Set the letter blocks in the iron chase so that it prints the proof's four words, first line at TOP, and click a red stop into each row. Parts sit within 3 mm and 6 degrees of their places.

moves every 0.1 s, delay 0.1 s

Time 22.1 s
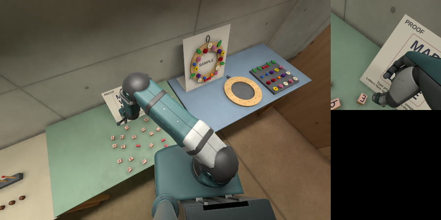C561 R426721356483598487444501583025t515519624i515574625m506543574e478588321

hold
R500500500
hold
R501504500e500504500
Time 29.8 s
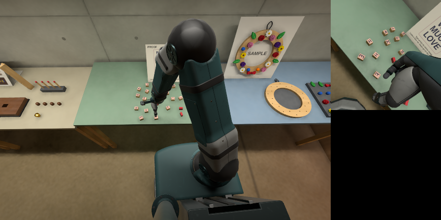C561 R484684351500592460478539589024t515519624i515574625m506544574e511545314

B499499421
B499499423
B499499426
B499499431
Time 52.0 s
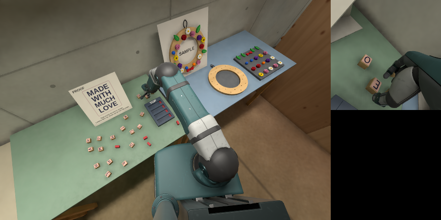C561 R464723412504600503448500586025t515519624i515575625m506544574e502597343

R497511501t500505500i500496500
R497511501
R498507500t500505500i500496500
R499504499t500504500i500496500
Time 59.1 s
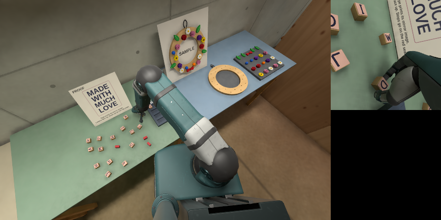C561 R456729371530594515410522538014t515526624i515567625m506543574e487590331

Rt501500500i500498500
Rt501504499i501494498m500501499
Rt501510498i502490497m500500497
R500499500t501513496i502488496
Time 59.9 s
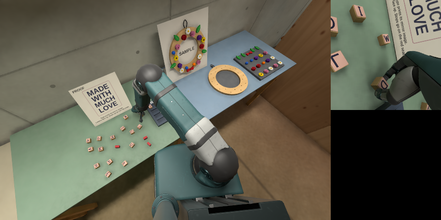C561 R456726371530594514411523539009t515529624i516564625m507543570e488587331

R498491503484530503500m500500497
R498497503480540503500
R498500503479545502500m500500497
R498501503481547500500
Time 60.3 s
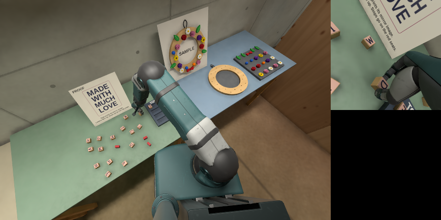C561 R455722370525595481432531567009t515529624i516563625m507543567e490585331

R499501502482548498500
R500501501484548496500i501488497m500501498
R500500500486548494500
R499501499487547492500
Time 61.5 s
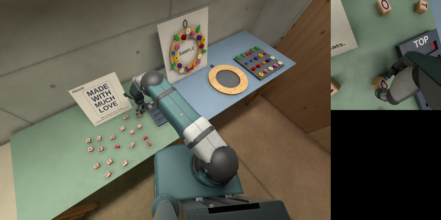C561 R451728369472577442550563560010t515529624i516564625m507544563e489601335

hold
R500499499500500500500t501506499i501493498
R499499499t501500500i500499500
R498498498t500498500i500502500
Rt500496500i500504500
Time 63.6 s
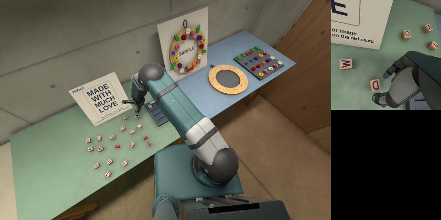C561 R450722368489588453493547588025t515519624i516574626m507544574e489587332

R497499496520470504500
R497500496520471502500
R497502495521472501500
R498503494520475500500
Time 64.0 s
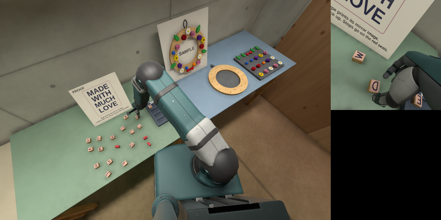C561 R449722367501598478451520585025t515519624i516574626m507544574e488584330

R498502495516482500500
R499502497510489500500
R500502499505494499500
hold
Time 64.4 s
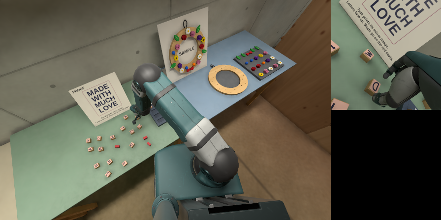C561 R449723366504600503429501570025t515519624i516574626m507544574e486586329

hold
hold
R499505498
R499510496500499500500t500505500i500494500
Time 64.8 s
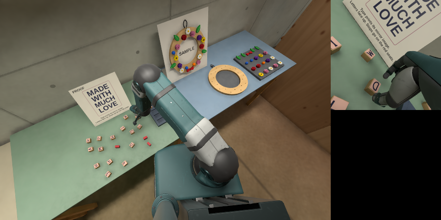C561 R449723366504600504427500569025t515519624i516574626m507544574e486586329

R499511496
R499508498t500505500i500494500
R499505499t500504500i500494500
Rt500504500i500494500
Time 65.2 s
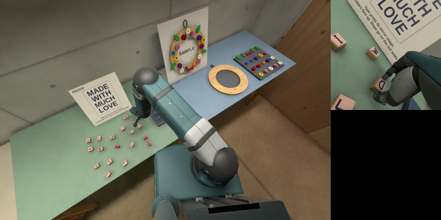C561 R448727365504600504427500568018t515524624i516569626m507544574e485590329

R500501500t500504500i500494500
Rt500502500i500496499
Rt501507498i501492497m500500498
Rt501512497i502488496m500500497
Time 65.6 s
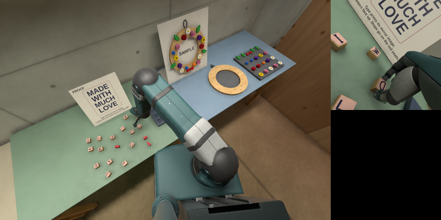C561 R448728365504600504427500568014t515525625i515565626m507544574e485590329

R500499500t501513496i502487496m500500497
R501492501t501514496m500500497
R504484503501501501500t501513497m500500497
R512475512502503501500m500500497
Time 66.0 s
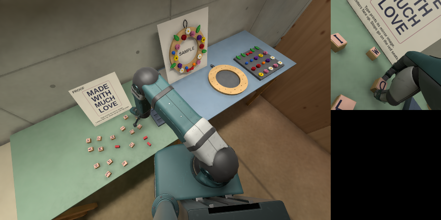C561 R448727365504600504427500568013t515526624i516564625m507544571e485589329

R522471522502506501500m500500497
R533478531503509502500
R542489536505511502500m500500497
R546497537505511502500
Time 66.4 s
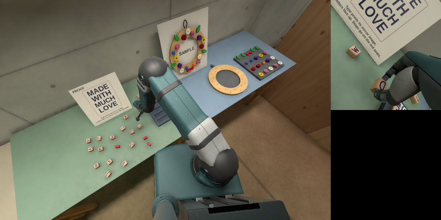C561 R457716374502600508433496574013t515526624i516564625m507544567e493580332

R545501534505510502500m500500497
R535504524504508501500
R524506515503505500500
R513504508m500501498
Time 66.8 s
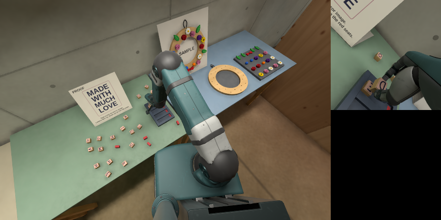C561 R473716387501599514445489582013t515526624i516564625m507544564e503582339

hold
hold
hold
R501505501499501500500
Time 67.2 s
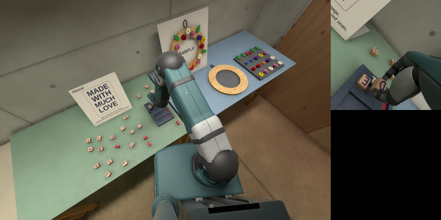C561 R477717389501599515446488583013t515526624i516564625m507545562e505583340

R500511502498502500500
R500511502
R500508500
R500506499500500500500
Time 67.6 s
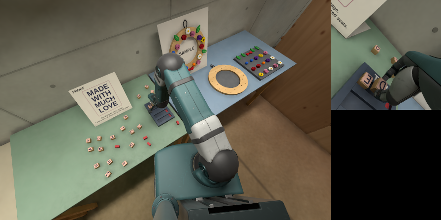C561 R477721390501599513447489584013t515526624i516564625m507545562e504586341

R499504499
R500503499
R501502498499500500500
R500501500496500499500
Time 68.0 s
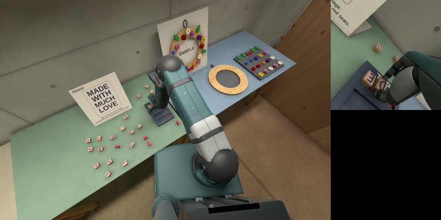C561 R477723389501599513447489584013t515526624i516564625m507545562e504588342

R499503501493500497500
R498504501493500497500
R497505501494500497500
R497504500496500498500
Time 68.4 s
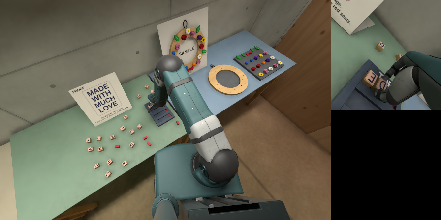C561 R477724390505600506447498585013t515527624i516565625m507545562e504588341

R498502499
R499501499
hold
hold
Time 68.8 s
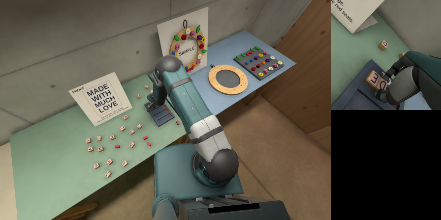C561 R476725389506600502447501585013t515527624i516565625m507545562e503588342

R500500499t501506499i501493499
Rt501500500i500499500
Rt500498500i500502500
Rt500496500i500504500
hold
R500499500t500498500
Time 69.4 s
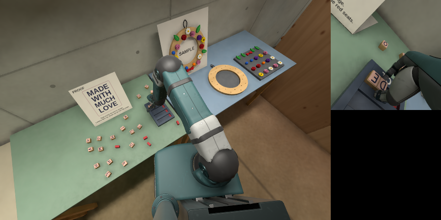C561 R476725389506600502447501585017t515525624i515568626m507545562e503588341

R500498500500500500500t500496500i500505500m500499504
R499493500m500499506
R495489499500498500500
R483488495501494499500m499500506
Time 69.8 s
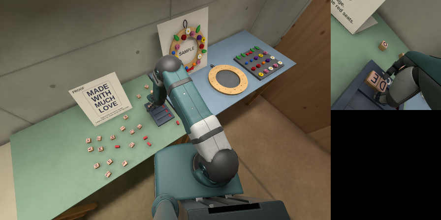C561 R475724389506600502447501585022t515521624i515573626m507544566e503587341

R469491490503489498500m499500506
R456495485504485497500
R448498480505482497500
R445500476505481497500m500500502
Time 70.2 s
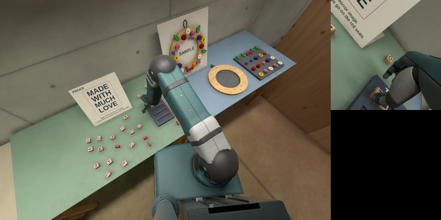C561 R463720385508599507435500576024t515520624i515574626m506544573e497585337

R445500473505481497500
R445500470506481498500
R446500466506481498500
R447500463506481498500
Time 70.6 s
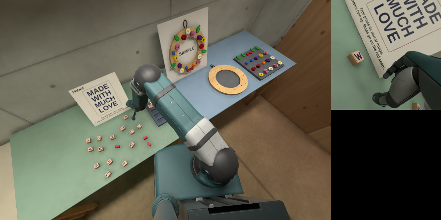C561 R440720375509598518416498554024t515520624i515574626m506544574e485587328

R449500461506481498500
R450500458506481499500
R452500456506481499500
R453500453506481499500
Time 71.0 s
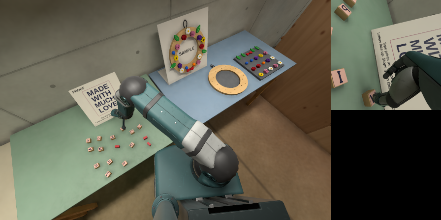C561 R418720359506596529404497527024t515520624i515574626m506544574e474590317

R455500451506482500500
R457500448506482500500
R460500446507481500500
R462500443507481500500
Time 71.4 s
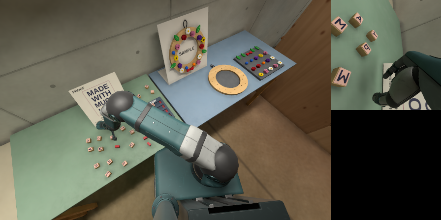C561 R398720339498592538400498499024t515520624i515574626m506544574e466593305

R464501442506482501500
R468501444506483501500
R473502448506485501500
R482506462504489501500
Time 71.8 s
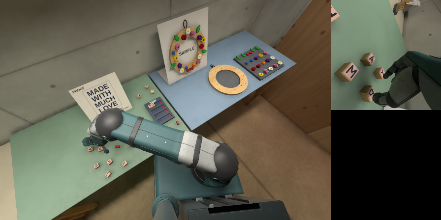C561 R383720316486588545404499472024t515520624i515574626m506544574e460597291

R491510477502494501500
R496508489
R499502496500499500500
hold
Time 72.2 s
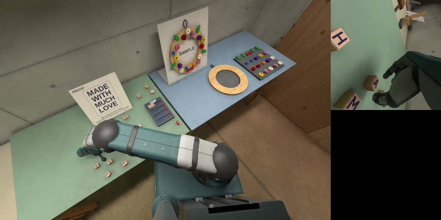C561 R377723305480586547408500462024t515520624i515574626m506544574e458601285

R500500499
hold
R500501500
R500505501
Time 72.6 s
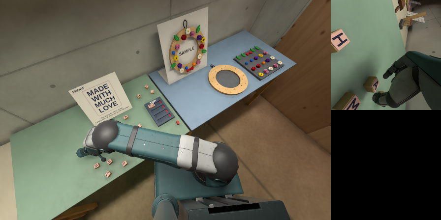C561 R377723305480586547408500461024t515520624i515574626m506544574e458601285

R499510501501500501500t500505500i500493499
R499511501
R499508500i500494500
R500505500500500500500t500504500i500496500
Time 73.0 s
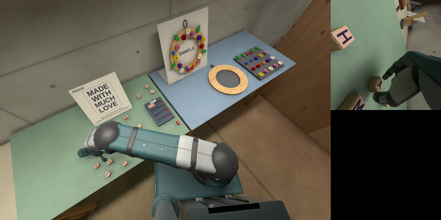C561 R377727305479585548408499461018t515523624i515569625m506544574e458605285

Ri500496500
R500501500t500504500i500495500
Rt500501500i500498500
Rt501506498i501494498m500500498
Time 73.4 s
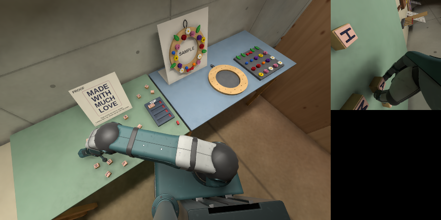C561 R376728305479585548408499461014t515526624i515566626m506544574e457606285

Rt501511497i501489496m500500497
R500500500498501499500t501513497i501488496m500500497
R499499501490509497500m500500497
R498499503482518495500m500500497
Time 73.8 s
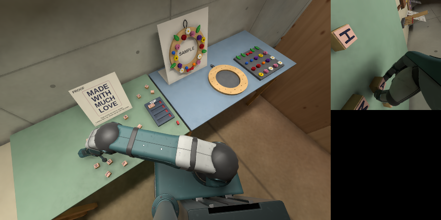C561 R376728305482587546407500463013t515527624i515564625m506544572e457606285

R498500504478524496500m500500497
R499500504477527498500m500500497
R499500504477529499500
R499500504478529500500m500500497
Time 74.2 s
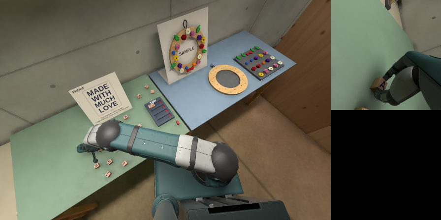C561 R376729305498598518400498500012t515527624i515564625m506544568e458606287

R500501503481526502500
R501500503485522503500m500500497
R501496502491513503500
R501492501497505501500m500501498
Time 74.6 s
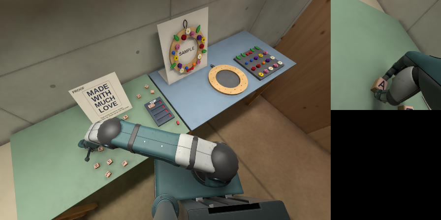C561 R376728306497600492406500535012t515527624i515564625m506544565e458607289

R501487500
R500482501
R501474503
R504469507501501500500
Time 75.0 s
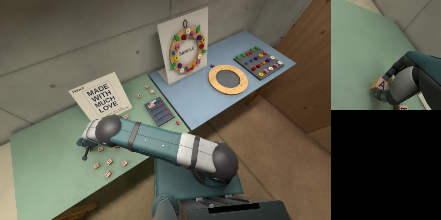C561 R376722306497600491407500537013t515527624i515564625m506545563e459602290

R510477520501503500500
R518488534502504500500
R526496546502506500500
R531499553503507501500
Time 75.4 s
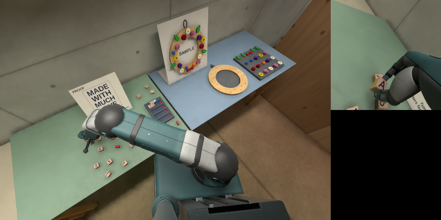C561 R382714317496600493409499541013t515527624i515564625m506545563e462592294

R536500554503508501500
R539500553503508500500
R540500552503508499500
R542500550503508499500
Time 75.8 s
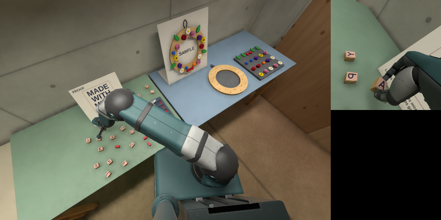C561 R397713340494600498415496552013t515527624i515564625m506545563e468588305

R545500547504508500500
R546500545504508500500
R547500542503507499500
R549501540503508498500
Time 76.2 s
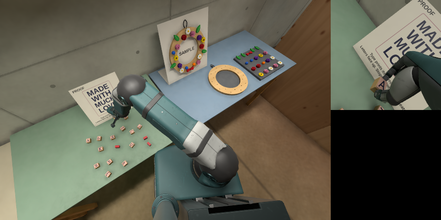C561 R416714360494600504421493562013t515527624i515564625m506545563e475585317

R550500538503508499500
R551500535503508499500
R552500532503508499500
R553500530503508498500
